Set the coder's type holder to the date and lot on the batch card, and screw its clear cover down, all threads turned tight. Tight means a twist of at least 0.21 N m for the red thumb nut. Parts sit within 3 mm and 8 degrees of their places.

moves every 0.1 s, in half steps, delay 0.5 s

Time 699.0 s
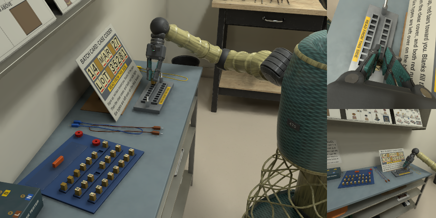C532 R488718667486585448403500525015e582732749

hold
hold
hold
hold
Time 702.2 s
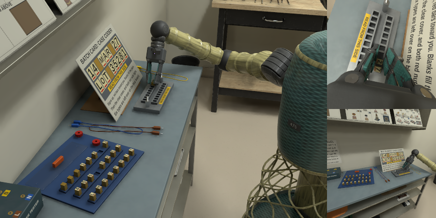C532 R488721667487584448403500525023e584734749

R488452466
R480464444
R472480422
R466494408500502500500
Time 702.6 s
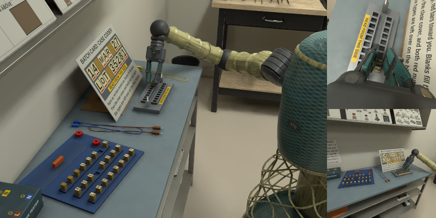C532 R488719667487584448403500525023e582732749

R465500400
R465500400500504502500
R462500400
R462502400498504502500
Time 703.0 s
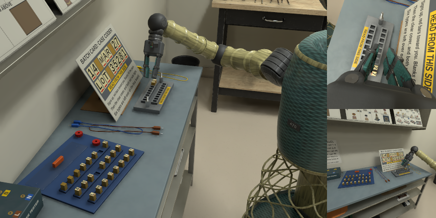C532 R484710658487585448403500525024e572721749

R462502400498506502500
R460500400
R460500402498504502500
R460502402498504500500
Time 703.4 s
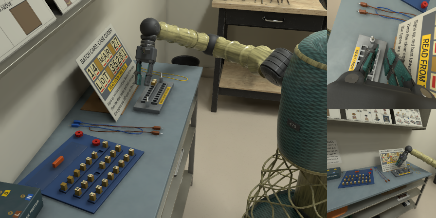C532 R476710637486585449404500527026e558704746

R460502404498504500500
R461500400498504502500
R462500400500506502500
R462500400
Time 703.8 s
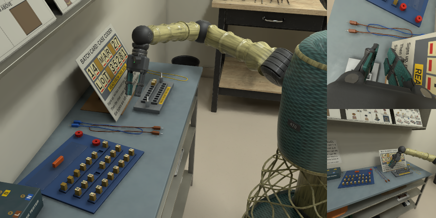C532 R467710615484585450405500530026e543682737

R460502400498504502500
R460500400498504502500
R462500400498504502500
R462500400498504502500
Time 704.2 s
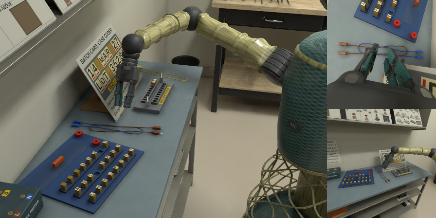C532 R458710593483585450406501533026e529662722

R460502402498504502500
R461500400500504502500
R463500400500506502500
R463500400
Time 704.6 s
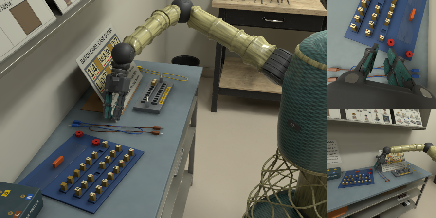C532 R450710572482585451407501536026e517649701

R460502402498504502500
R460502402498504502500
R462508406
R466512412
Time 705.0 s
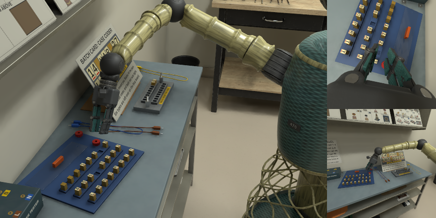C532 R441710550480585451408500538026e508642679

R472522432
R480528450
R490526474498502502500
R496520490
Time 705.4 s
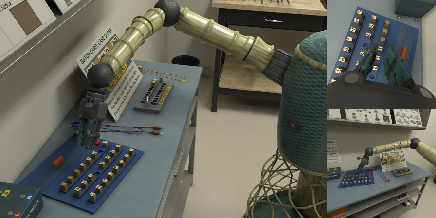C532 R432711528479585452409500541026e501641656

R498510498
hold
hold
R502498500
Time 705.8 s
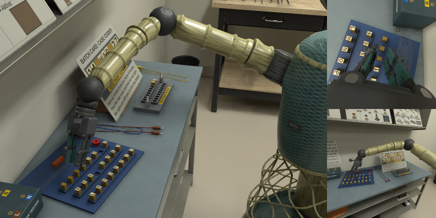C532 R427716515478585452409500541026e498645643

hold
hold
hold
hold
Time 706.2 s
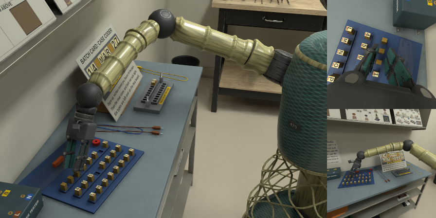C532 R426718514478584451409500542026e498645643

hold
R502498498
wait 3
R500508500
R500518502502500500500
R500524502
R500522500
R502516500
R502510500
hold
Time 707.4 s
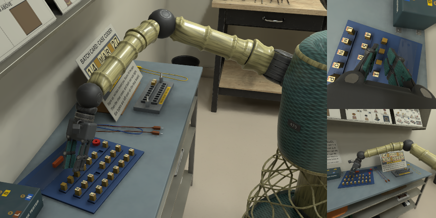C532 R426719514477585452409500542026e498646643

R500500500
R500498500500500500483
hold
hold
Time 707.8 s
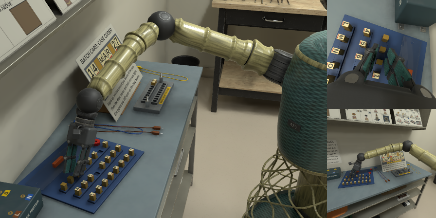C532 R426724514478585452409499542026e497647643

hold
hold
R502490500500500500493
R502480500
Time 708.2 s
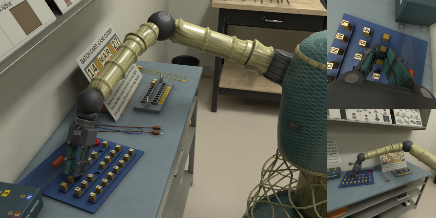C532 R426724514478585452409499542018e497647643

R502462502
R504448508
R512444526
R520448548
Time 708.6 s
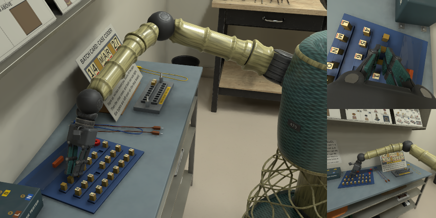C532 R426723514478585452409500542015e498647643

R528464572500498500500
R536482586
R540494596500496498500
R540496600502496498500
